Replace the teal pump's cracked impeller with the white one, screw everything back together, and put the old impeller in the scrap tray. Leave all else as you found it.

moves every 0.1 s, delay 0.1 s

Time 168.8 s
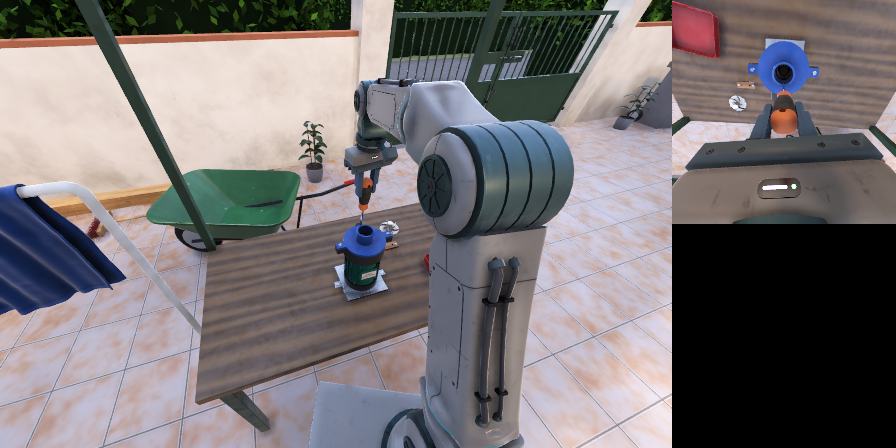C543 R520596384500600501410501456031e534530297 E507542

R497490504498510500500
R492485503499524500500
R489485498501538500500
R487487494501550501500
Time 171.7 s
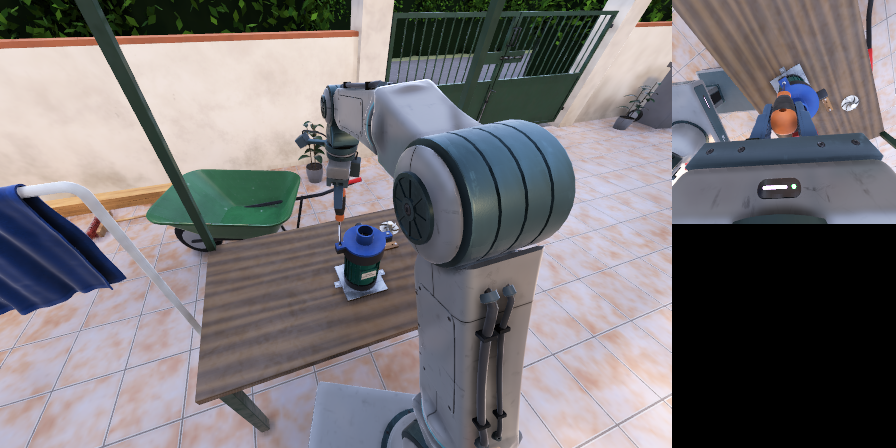C542 R502595373498600500503500600031e526527288 E507542

R500503498500436500500
R501502498500436500500
R501502498500436500500
R501502498500436499500
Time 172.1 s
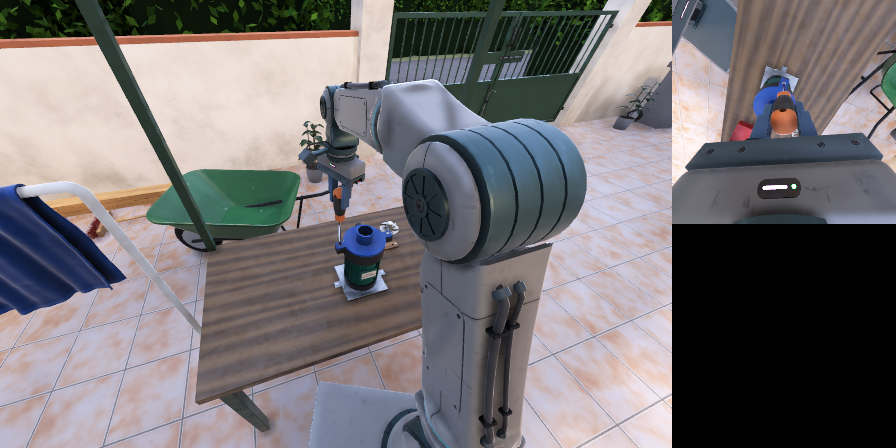C542 R503596372499600499424500565031e529527289 E507542

R501502498500436499500
R502502499500436500500
R503502500499436500500
R502502501499436499500
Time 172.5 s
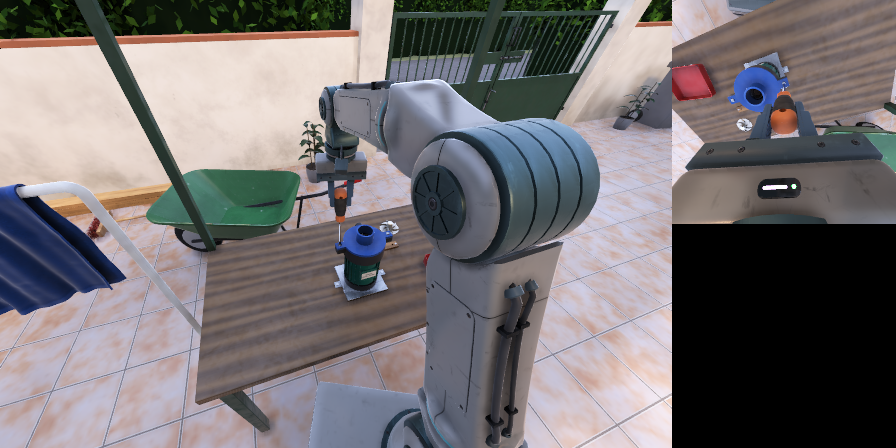C542 R504596372501600499402501481031e531527289 E507542

R501502501499436499500
R502502501500436499500
R502502501500436500500
R501502502499436499500
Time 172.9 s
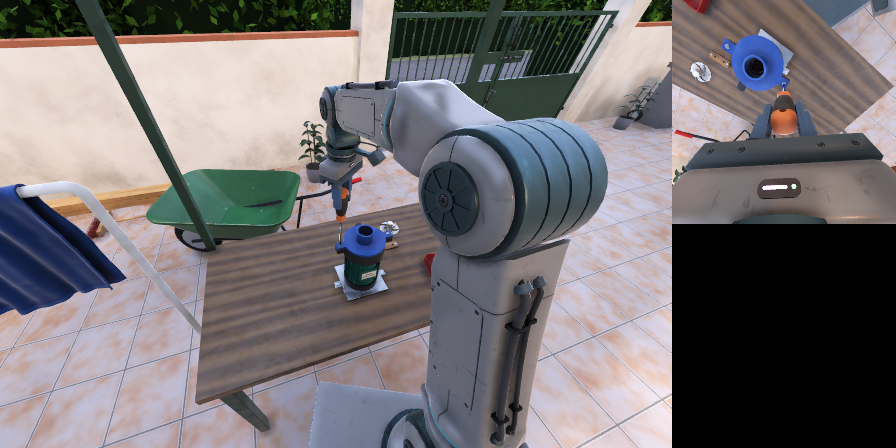C543 R504596372502600500454501411031e533527290 E507542

R500502502499436499500
R500502502499437499500
R500502502500437499500
R499502502500436499500
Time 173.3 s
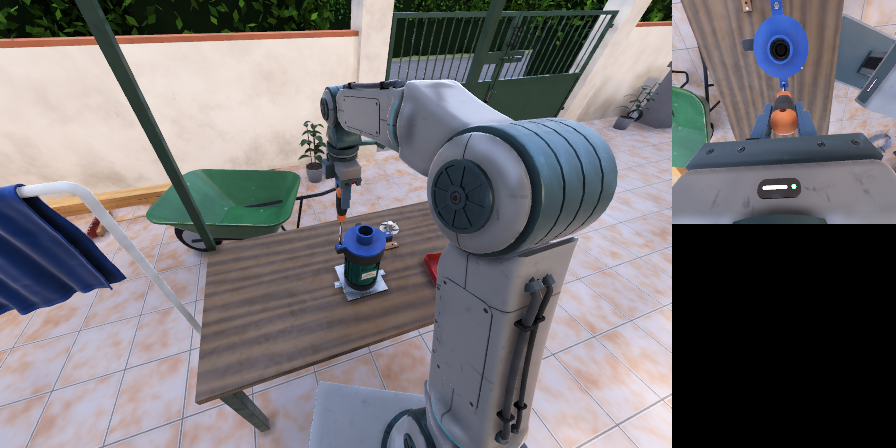C542 R505595373502600501540501408031e535527290 E507542

R499501502500441499500
R499496501
R500491500499498500500
R501490498499529500500
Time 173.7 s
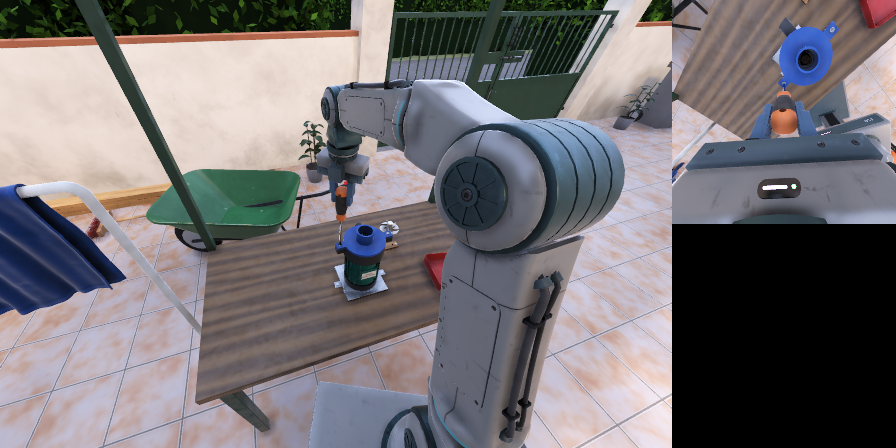C543 R504595374501600502591500459031e537527291 E507542

R502495498500550501500
R501499498500560501500
R500500497500562501500e492499497
R500500497499562501500
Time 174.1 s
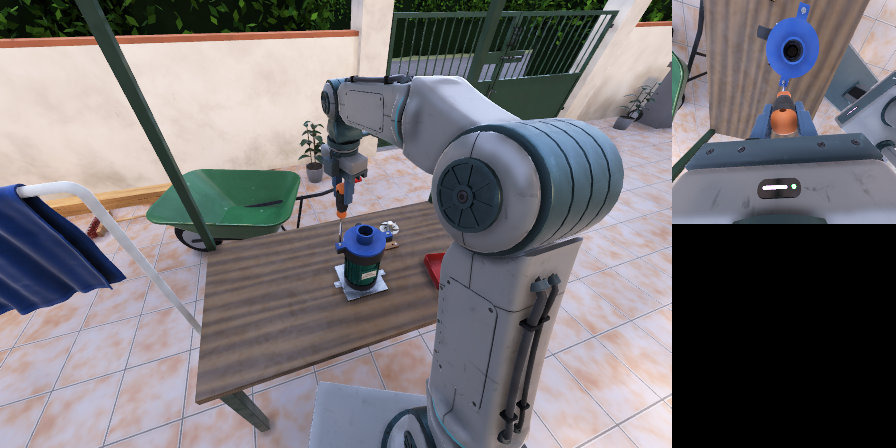C543 R505593373501600501553500415031e536527290 E507542

R499499497499561501500
R500499498500561501500
R499500498500562500500
R498500498500562501500
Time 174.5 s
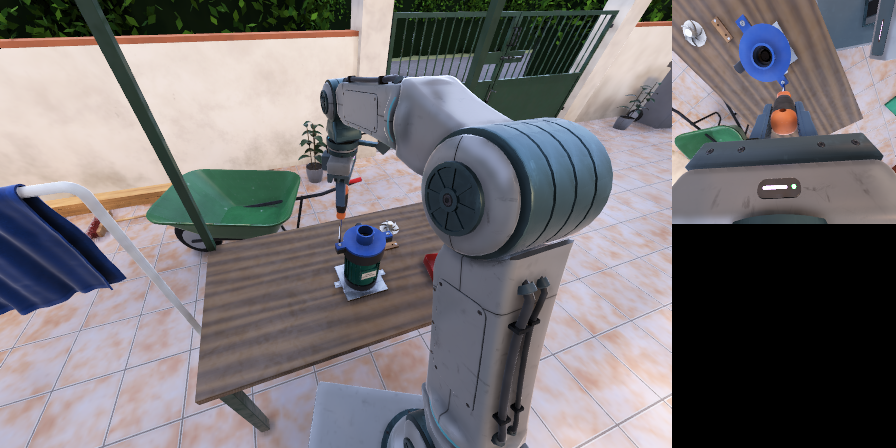C543 R505593372502600499469500405031e533527289 E507542

R497500499499562501500
R498499499499562501500
R497500500500562501500
R497500500500561501500
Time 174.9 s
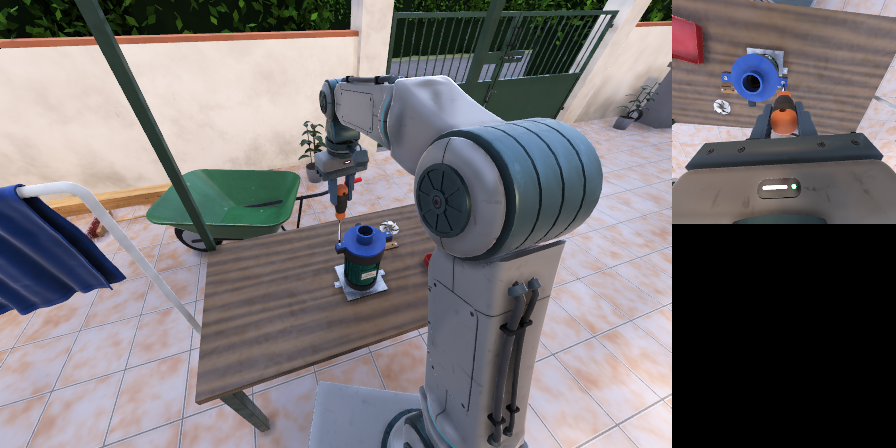C543 R504593371501600498407500463031e531527289 E507542

R498500501500561501500
R498499502500562501500
R498500502500562501500
R499500502500562501500
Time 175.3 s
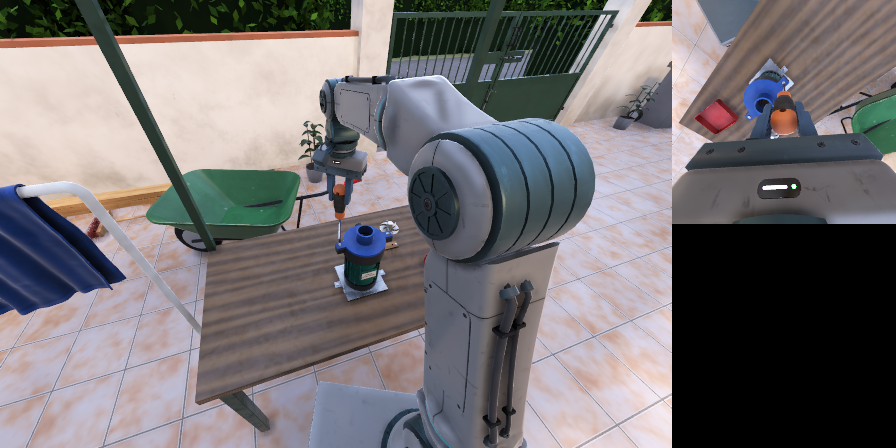C543 R503593372499600498412500548031e529527289 E507542

R500500503500562501500
R500499503500562501500
R500500502500562501500
R501500502500562501500
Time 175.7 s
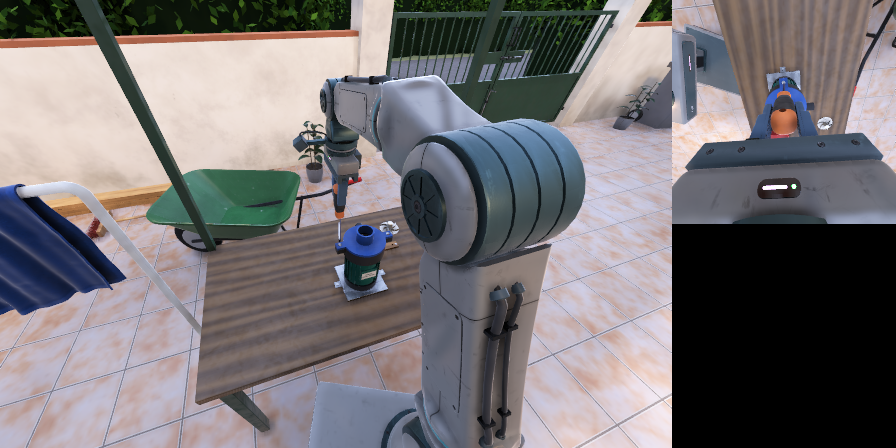C543 R502593373498600500481500598031e528527289 E507542

R502500502500558501500
R502499502500537501500
R501500500500515500500
hold
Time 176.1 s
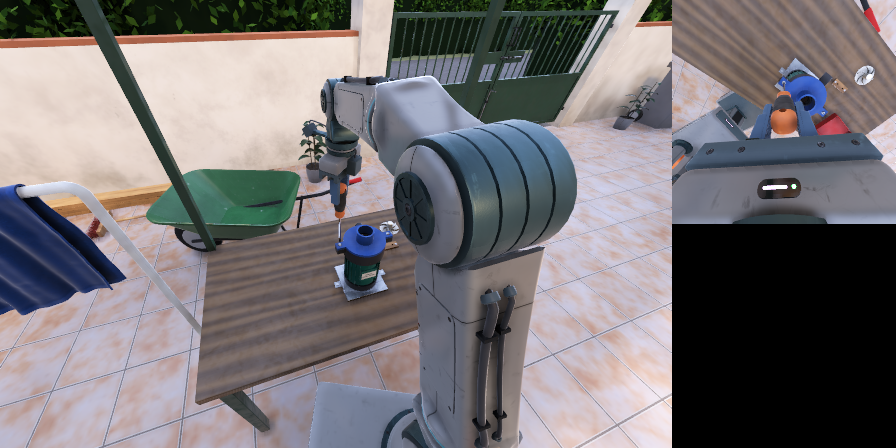C543 R503593374498600501553500585031e526527288 E507542

hold
R500506499
R500512498501495500500
R499510498501475500500
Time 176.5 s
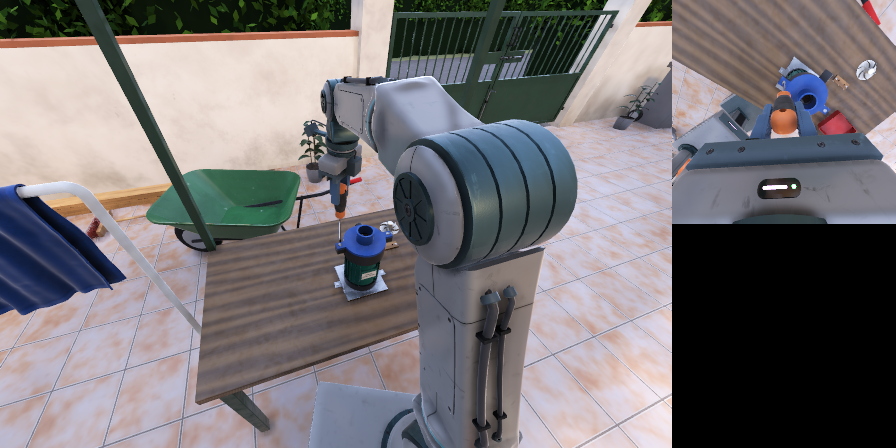C543 R503594374499600501555499584031e526527288 E507542

R499503498501453500500
R500503498500440500500
R500503498500436499500
R500503498500436499500
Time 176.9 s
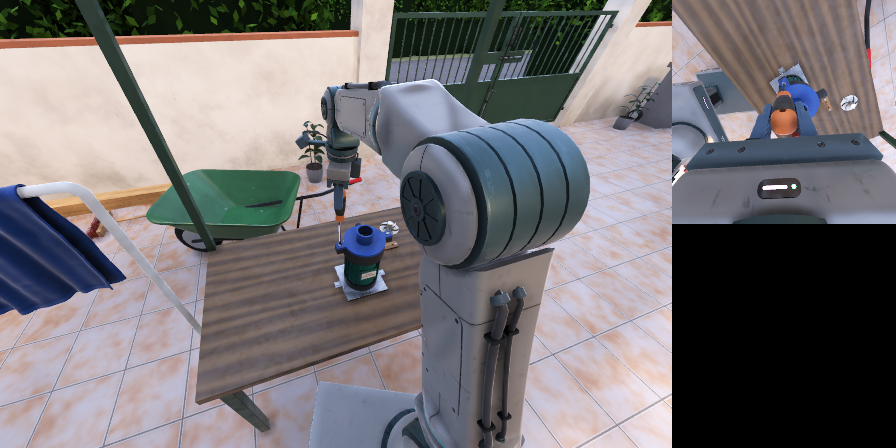C542 R503596373498600501503499600031e528527288 E507542

R500503498500436499500
R501503498500436500500e501500502
R502503498500436500500
R501503499499436499500
